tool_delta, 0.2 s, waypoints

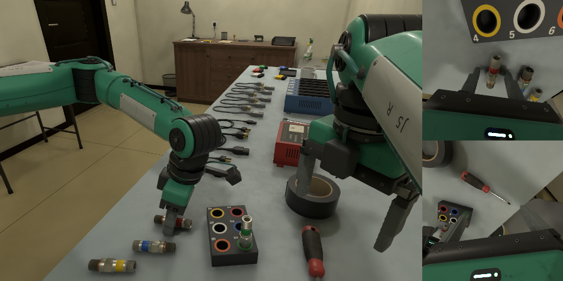R 175 252 278, 0 100 0, 55 0 -84, 110. L -80 405 423, -25 97 5, -19 0 -98, 51. Camera 424, 0 46 89, 100 0 0

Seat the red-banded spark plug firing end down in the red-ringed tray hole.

R500500500500500500500 L500500504
